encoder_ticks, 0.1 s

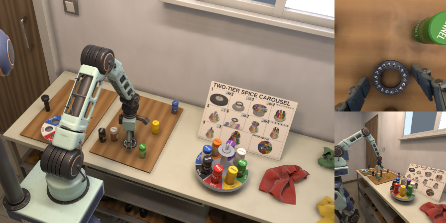R joints 0 45 -7 110 11 25 59, 484 -44 28, 0 0 -100, -96 -29 0, 86. Torso joints 408. Base. Camera -556 -506 1302, 70 19 -68, 32 -94 6
2049,2565,1973,3300,2169,2336,2715,86,408,0,0,2048

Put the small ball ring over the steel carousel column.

2047,2565,1973,3300,2169,2336,2717,61,408,0,0,2048
